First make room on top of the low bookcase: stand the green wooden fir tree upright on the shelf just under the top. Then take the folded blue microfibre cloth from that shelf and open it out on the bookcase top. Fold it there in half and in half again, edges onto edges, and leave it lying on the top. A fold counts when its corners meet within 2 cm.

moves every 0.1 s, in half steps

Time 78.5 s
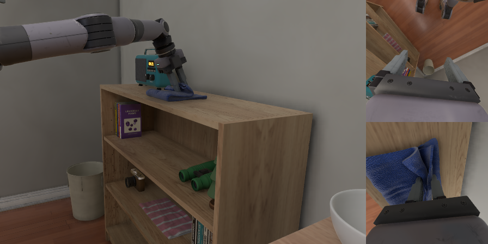C513 R501527508537590523578456545024e447487432 L346462490500600500403500525094e286437463

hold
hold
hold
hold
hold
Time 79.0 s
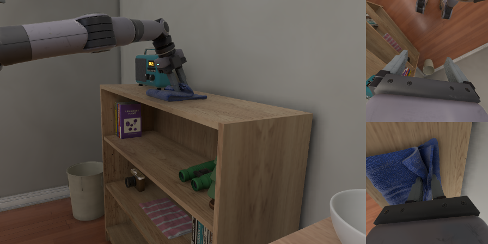C513 R501527508537590523578456545024e447487432 L346462490500600500403500525094e286437463

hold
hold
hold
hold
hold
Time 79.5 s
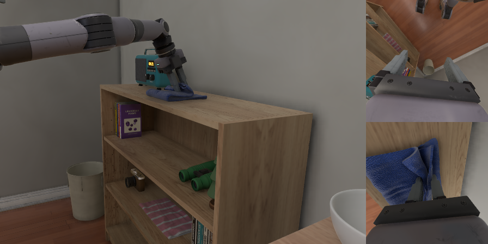C513 R501527508537590523578456545024e447487432 L346462490500600500403500525094e286437463

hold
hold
R508494504500500498500
R516488510502500498500
R529484517506500494500
